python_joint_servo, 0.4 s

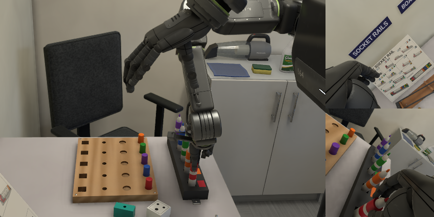R joints 92 1 -134 99 99 -81 -163, 364 -82 100, 0 0 -100, -27 -96 0, 18, tips 12 24 104, 20 54 105, 5 56 105, -8 34 55, -18 32 50. L joints -23 132 35 107 102 -55 45, 528 267 486, 0 0 -100, -100 0 0, 81, tips 13 10 103, 18 -89 104, 3 -90 105, -11 -90 102, -24 -88 86. Torso joints 830. Base. Camera 621 836 720, -15 -89 -43, -99 13 7
right.servo_j([1.605, 0.025, -2.339, 1.721, 1.722, -1.414, -2.837])
right.gripper.move(0.018)
right.move_thumb(0.012, 0.024, 0.104)
right.move_index(0.020, 0.054, 0.105)
right.move_middle(0.005, 0.056, 0.105)
right.move_ring(-0.008, 0.034, 0.055)
right.move_little(-0.018, 0.032, 0.050)
left.servo_j([-0.406, 2.301, 0.604, 1.860, 1.784, -0.954, 0.784])
left.gripper.move(0.081)
left.move_thumb(0.013, 0.010, 0.103)
left.move_index(0.018, -0.089, 0.104)
left.move_middle(0.003, -0.090, 0.105)
left.move_ring(-0.011, -0.090, 0.102)
left.move_little(-0.024, -0.088, 0.086)
torso.move(0.830)
base.move(0.000, 0.000, 0.000)

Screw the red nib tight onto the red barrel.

right.servo_j([1.604, 0.021, -2.339, 1.719, 1.720, -1.417, -2.844])
right.gripper.move(0.000)
right.move_thumb(0.013, 0.029, 0.103)
right.move_index(0.020, 0.050, 0.104)
right.move_middle(0.005, 0.052, 0.104)
right.move_ring(-0.008, 0.034, 0.052)
right.move_little(-0.017, 0.033, 0.048)
left.servo_j([-0.405, 2.300, 0.604, 1.860, 1.784, -0.954, 0.783])
